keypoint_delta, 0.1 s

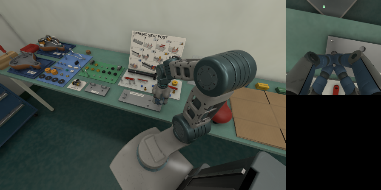R 107 624 427, 0 100 0, -60 0 80, 2, tips 0 -9 157, 11 0 157, 0 12 158, -10 0 157. Camera 1465, 0 79 61, 100 0 0

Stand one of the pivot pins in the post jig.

R500505500497500504503500496t500512493i482500490m500480488r517500490
